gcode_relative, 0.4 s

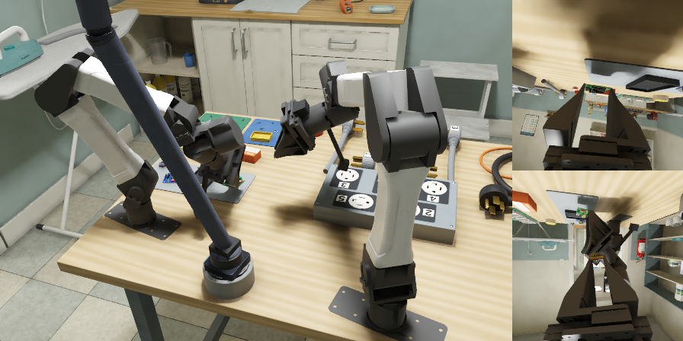R 255 23 158, -31 84 -44, -88 -44 -20, 19. L 227 156 46, 71 4 -70, -5 100 1, 41. Camera -502 -434 697, 69 48 -55, 53 -85 -7

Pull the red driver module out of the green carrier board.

T1 G91 G1 X0.0 Y0.0 Z0.0 A0.0 B0.0 C0.0 S15.5
T2 G91 G1 X1.9 Y12.0 Z-16.0 A0.7 B-1.0 C14.7 S30.7
